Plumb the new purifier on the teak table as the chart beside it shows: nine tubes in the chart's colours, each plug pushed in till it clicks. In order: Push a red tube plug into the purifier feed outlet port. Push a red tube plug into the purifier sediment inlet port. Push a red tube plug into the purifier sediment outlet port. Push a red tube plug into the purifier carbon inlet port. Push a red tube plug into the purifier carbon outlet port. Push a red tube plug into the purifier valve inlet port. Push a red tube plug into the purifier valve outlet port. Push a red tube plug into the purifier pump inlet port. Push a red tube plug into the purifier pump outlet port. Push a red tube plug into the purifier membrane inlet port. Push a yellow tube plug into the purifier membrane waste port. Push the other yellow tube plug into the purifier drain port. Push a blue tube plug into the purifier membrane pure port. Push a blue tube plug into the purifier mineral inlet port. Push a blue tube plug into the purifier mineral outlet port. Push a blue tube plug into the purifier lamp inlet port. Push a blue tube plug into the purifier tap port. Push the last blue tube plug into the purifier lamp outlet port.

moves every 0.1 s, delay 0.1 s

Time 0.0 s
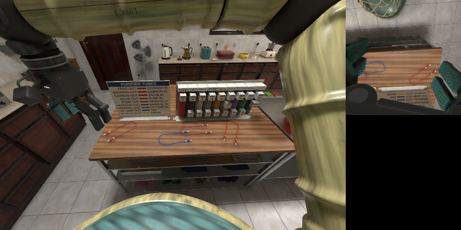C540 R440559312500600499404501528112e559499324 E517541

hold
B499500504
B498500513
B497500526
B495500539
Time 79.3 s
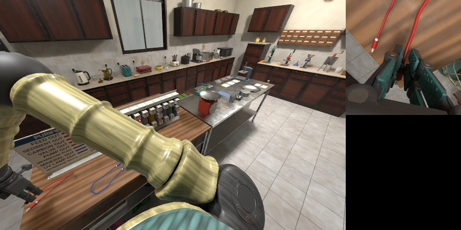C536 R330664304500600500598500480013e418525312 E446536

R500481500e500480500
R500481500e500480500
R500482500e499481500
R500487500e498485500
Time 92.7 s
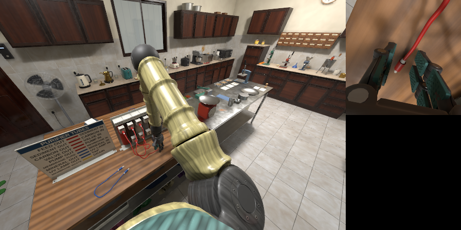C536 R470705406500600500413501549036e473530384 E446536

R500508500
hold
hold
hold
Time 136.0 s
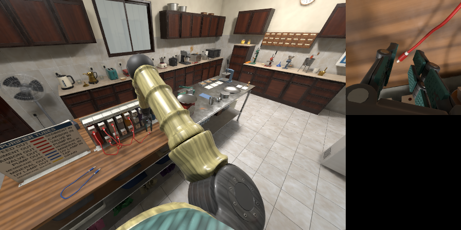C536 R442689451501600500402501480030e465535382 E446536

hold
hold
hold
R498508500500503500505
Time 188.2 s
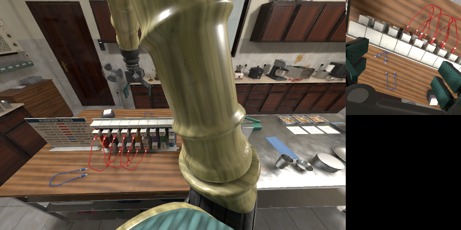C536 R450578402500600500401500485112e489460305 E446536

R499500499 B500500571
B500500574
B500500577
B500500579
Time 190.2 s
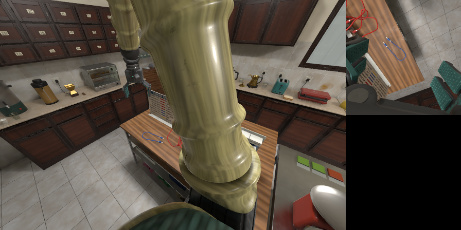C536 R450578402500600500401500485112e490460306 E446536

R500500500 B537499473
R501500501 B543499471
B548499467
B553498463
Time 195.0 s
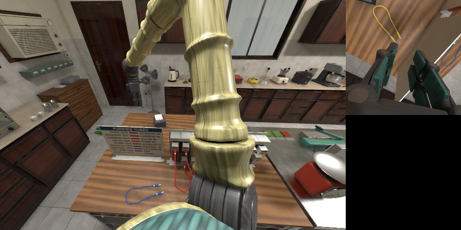C536 R439602423500600499536499407030e515478357 E446536

R493516512500468500500
R494523513500468501500
R494532513500470501500
R496547511500477501500
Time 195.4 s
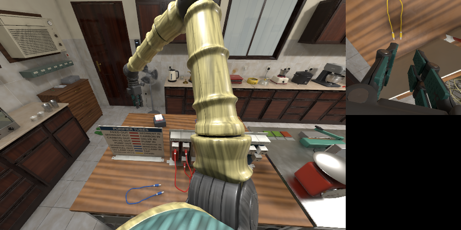C536 R436613429500600499576499435030e518489371 E446536

R497561507499486502500
R499567504498493502500
R501567502499498502500
R502567501499500502500
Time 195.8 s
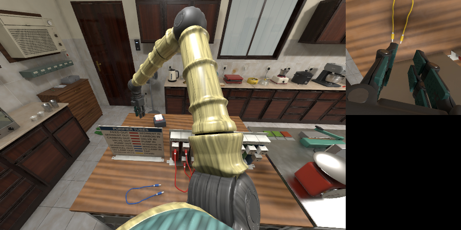C536 R436641432499600496584499446030e513504383 E446536

R502567500498501502500
R501567500498501502500
R501565500499501502500
R501559499
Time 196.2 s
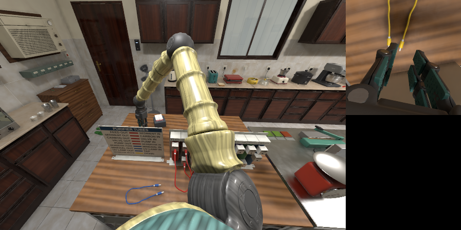C536 R437671432497600493584499446030e506522393 E446536

R500552498500501501500
R499541497
R498529496
R499515498
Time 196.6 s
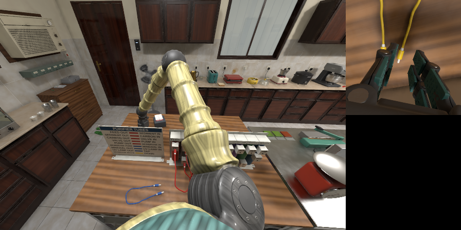C536 R437690431496600493584499446030e500535397 E446536

hold
hold
hold
hold
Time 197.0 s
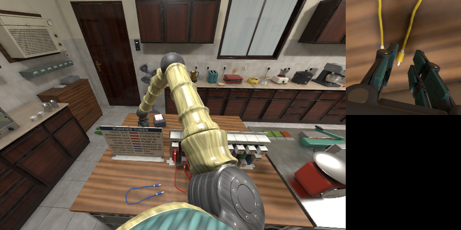C536 R436691432496600493584500446030e499536397 E446536

hold
R500512500499499501495
R500525500
R501532501499499501500
R499530501499499501500
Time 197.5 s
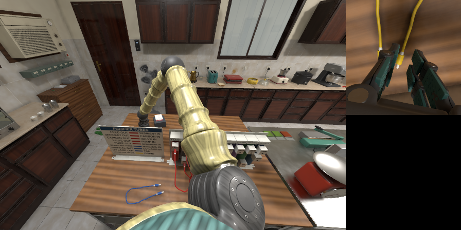C536 R436698432495600492585500447025e498544400 E446536

R500525499
R500518498
R500509498
hold
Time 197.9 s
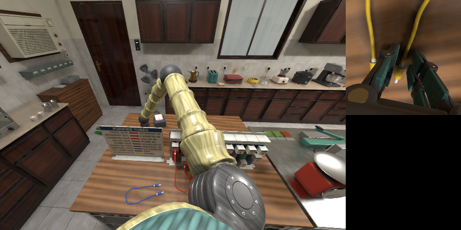C536 R437708432495599491585500447025e497551401 E446536

hold
R500500499
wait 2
R500500499500499500490
R500500499500499500490
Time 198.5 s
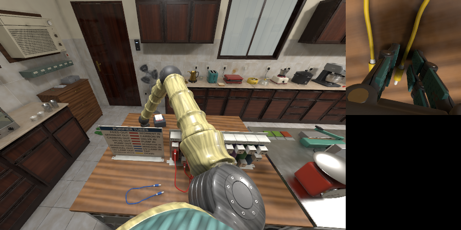C536 R437708432495599491585500448024e497550401 E446536

R500500500500500500476
hold
hold
hold
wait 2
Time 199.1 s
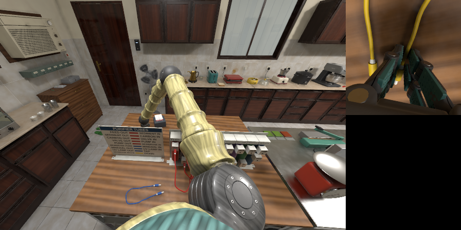C536 R437708432495599491585500448013e497551401 E446536

R500485500
R500469501501500499500
R500452502
R499441503502500498500
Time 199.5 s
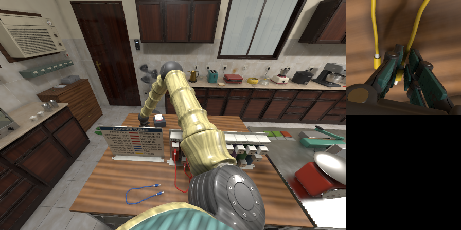C536 R437696432495600492585500448013e500541399 E446536

R500435504502500498500
R500433504502500498500
R500432504502500498500
R500432504502500497500
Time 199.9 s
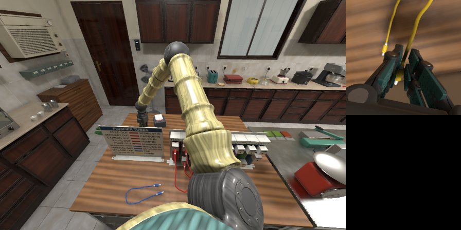C536 R437668435497600496585501448013e506520392 E446536

R499432504
R499432504502502498500
R500432503502508498500e513464477
R500432502501514498500
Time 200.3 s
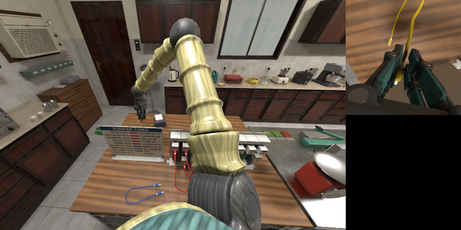C536 R436638437499600499582501443013e513503382 E446536

R500434501500521498500
R499436500500527499500
R499439500500530499500
R498440500500531499500
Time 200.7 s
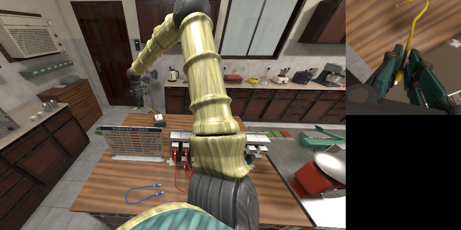C536 R437610437499600500555500416013e514489370 E446536

R499441499500531499500
R499442499500532500500
R499442499500532500500
R499442500500531499500
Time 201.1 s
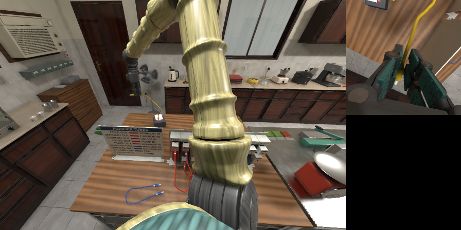C536 R436585437499600500509500400013e511477356 E446536

R498442500500531499500
R496444499500531500500
R491448497500531500500
R485451496499531499500
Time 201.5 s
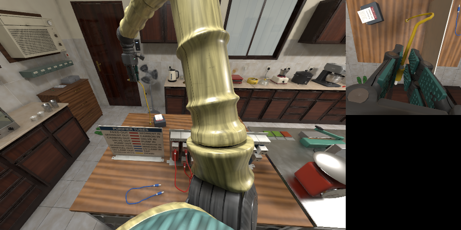C536 R434560437499600500462500407013e504471344 E446536

R477455495499531499500
R470461494500530500500
R468468493500527500500
R468474493500523499500
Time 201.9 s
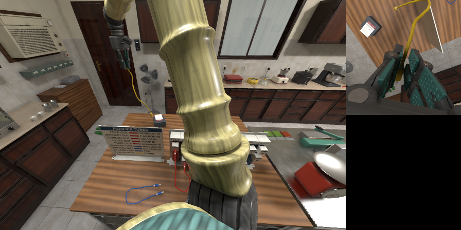C536 R423542435500600499425499434013e490470335 E446536

R473481495500519500500
R478487496500515500500
R488493497500508500500
hold
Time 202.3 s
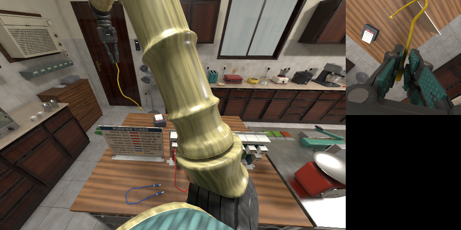C536 R414536433500600500412500452013e481473333 E446536

hold
hold
hold
hold
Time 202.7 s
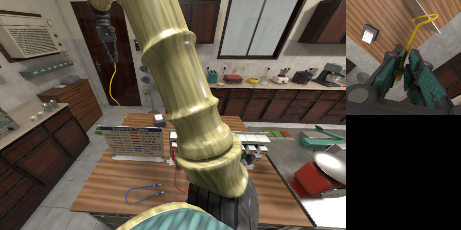C536 R413536433500600500412500452013e481473333 E446536

hold
hold
hold
hold
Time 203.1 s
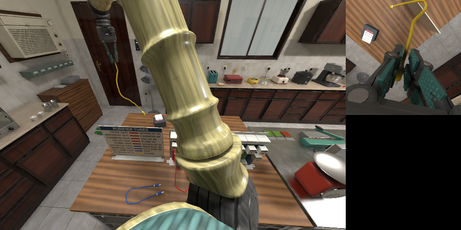C536 R413536433500600500412500452013e481473333 E446536

hold
hold
hold
B497500498
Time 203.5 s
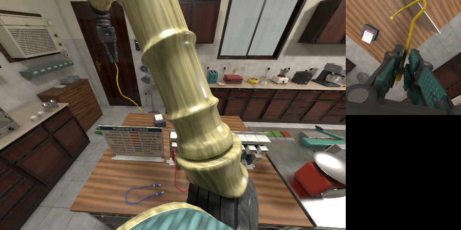C536 R413536433500600500412500452013e481473333 E446536

B490500493
B480500486
B471501479
R506496497 B463501472
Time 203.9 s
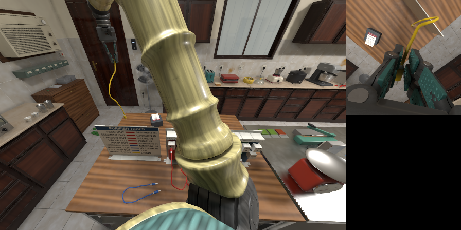C536 R414536433501600500412500452013e482473333 E446536

B455501468
R501499498 B448502463
B442502459
B437502457
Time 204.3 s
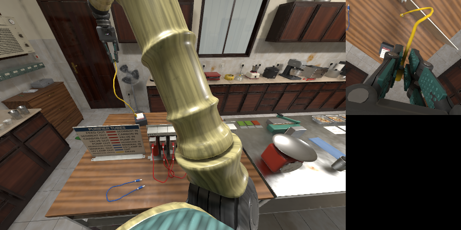C536 R414536433500600499412500452013e478473334 E446536

R503497497 B434503454
B433503452
B432503453
B433503454
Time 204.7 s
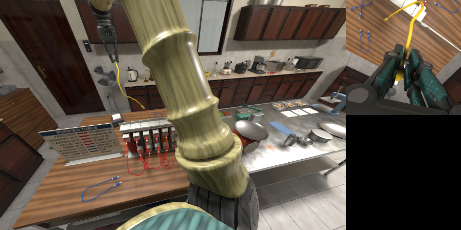C536 R414536433500600500412500452013e481473333 E446536

B435503455
B439503458
B444502462
B450502467
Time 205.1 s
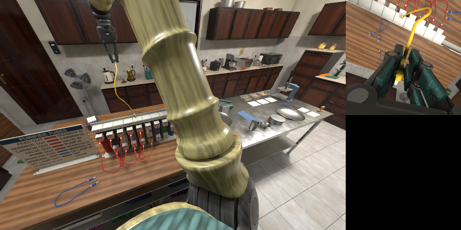C536 R414536433500600500412499452013e481473333 E446536

R495501499 B457501470
B465501476
B474501482
R497501500 B484501489
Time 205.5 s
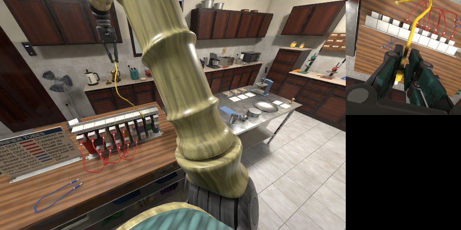C536 R414536433500600500412500452013e481473333 E446536

B493500496
hold
R496501501
hold
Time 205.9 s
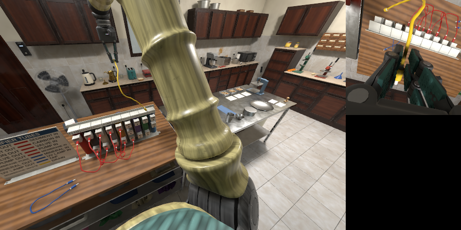C536 R414536433500600500412500452013e482473333 E446536

hold
hold
hold
R498500499
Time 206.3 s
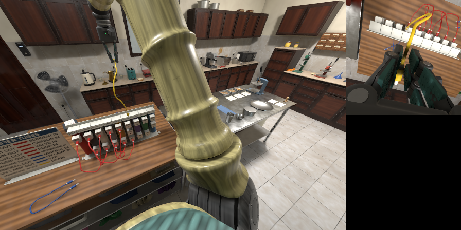C536 R413536433500600500412500452013e481473333 E446536

hold
hold
hold
hold
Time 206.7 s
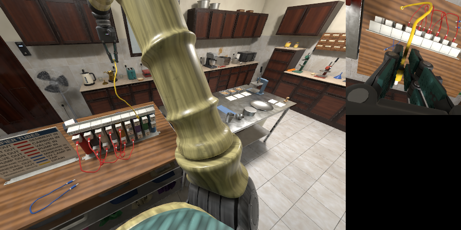C536 R413536433500600500412500452013e481473333 E446536

hold
hold
hold
hold
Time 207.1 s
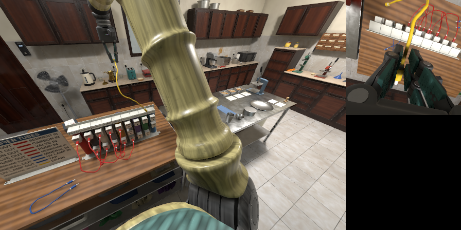C536 R413536433500600500412500452013e481473333 E446536

hold
hold
hold
R504511492
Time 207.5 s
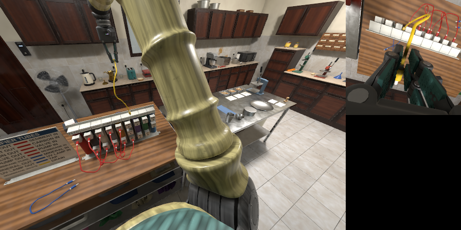C536 R413536433500600500412500452013e481473333 E446536

R508525485
R512537477
R515545471
R517551469
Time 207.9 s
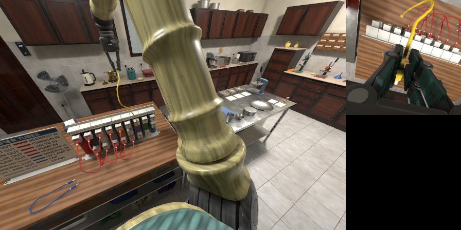C536 R419552424500600500412500452013e485468326 E446536

R518553468
R518554468
R517554469
R515556472
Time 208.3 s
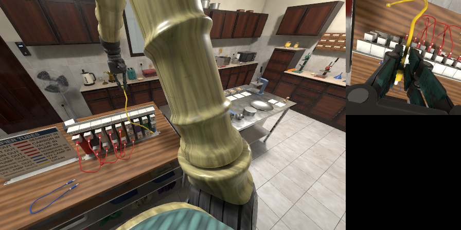C536 R427576410500600500412500452013e487465320 E446536

R512559477
R508562484
R505563490
R502564496
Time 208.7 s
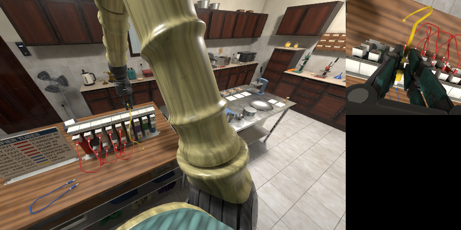C536 R431604402500600500412500452013e482469325 E446536

R500564500
R499565501
R498565501501501501500
R495564499502501501500
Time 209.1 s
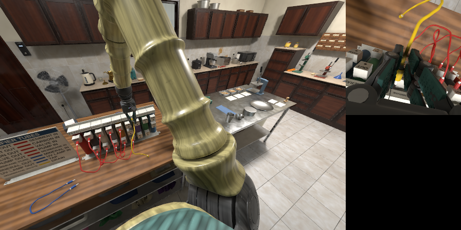C536 R431633402500600500412500453013e472481339 E446536

R491563495503500502500
R486560488505499503500
R482554483506500503500
R483546486505500503500
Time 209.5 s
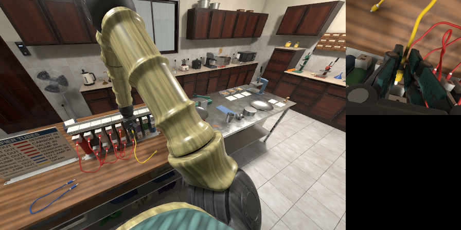C536 R426660398498600506412500453013e459496347 E446536

R485538493504500502500
R489527504502500502500
R492516511
R496506508
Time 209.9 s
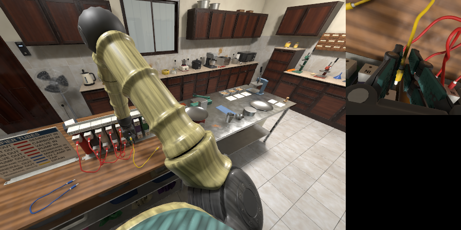C536 R421673398495600509412500453013e453506352 E446536

hold
hold
hold
R500500500
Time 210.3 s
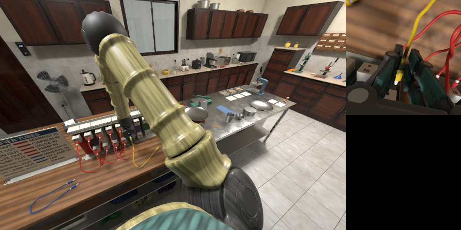C536 R421673399495599509412500453013e453506352 E446536

hold
hold
R499500500
hold
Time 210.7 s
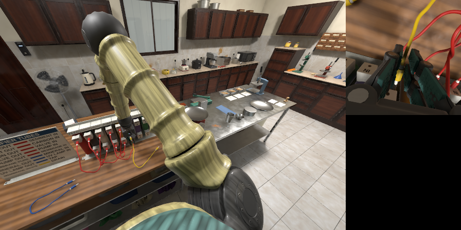C536 R421673399495599509412500453013e453506352 E446536

R500500500
hold
hold
R501499508
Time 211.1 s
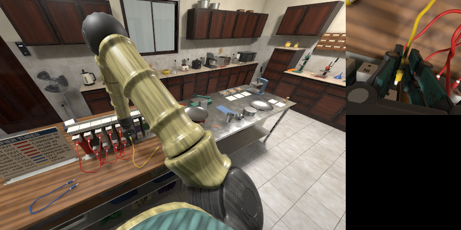C536 R421674399495599509412500453013e453506352 E446536

R501498515500501500500
R500499515
R498500511
R497500506
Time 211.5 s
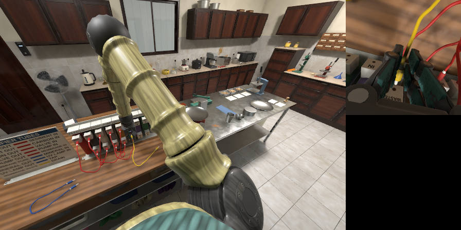C536 R420673405495600508412499453013e454508355 E446536

R496499504
R497499504
R498500505
R497500506
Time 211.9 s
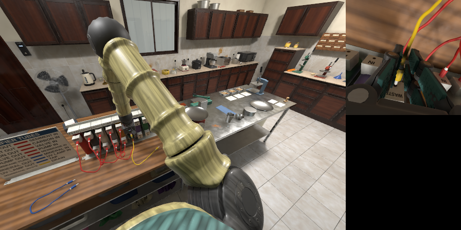C536 R419673408495599509412500453013e453509356 E446536

R496499508
R494499512
R493499515501500500500
R494499512
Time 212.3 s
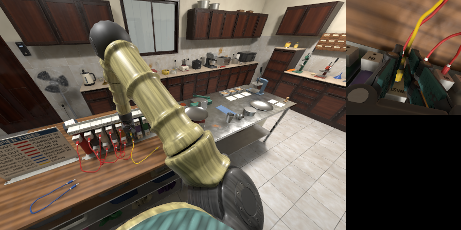C536 R417673411496600508412500453013e453511358 E446536

hold
R498500505
R499500503
hold
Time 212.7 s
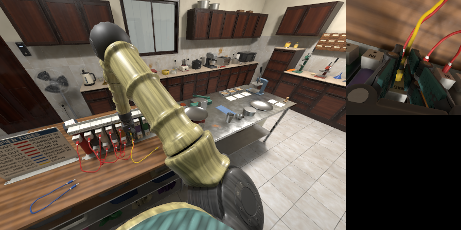C536 R417673412496600508412500453013e453511357 E446536

hold
R500500500500500500500
hold
hold
hold
